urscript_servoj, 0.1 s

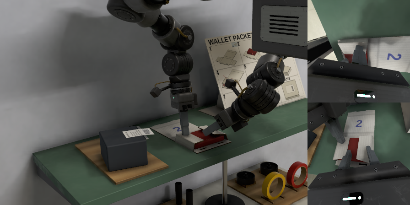R joints 58 -1 -125 104 -3 -92 120, 398 57 44, 75 19 -63, 25 -97 0, 45. L joints 82 9 -122 86 -63 6 56, 445 125 39, -22 6 -97, 90 -36 -23, 0. Torso joints 813. Camera -484 818 505, 81 -51 -30, -55 -84 -5
servoj([1.0072, -0.0104, -2.1876, 1.8234, -0.0507, -1.5992, 2.0931]) # right
rq_move(150) # right
servoj([1.4313, 0.1500, -2.1269, 1.4978, -1.0952, 0.1094, 0.9761]) # left
rq_move(255) # left
set_torso([0.813])

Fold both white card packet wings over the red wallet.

servoj([0.9604, -0.0314, -2.1399, 1.7870, -0.0499, -1.6347, 2.0638]) # right
rq_move(81) # right
servoj([1.4259, 0.1492, -2.1317, 1.4885, -1.0943, 0.1110, 0.9703]) # left
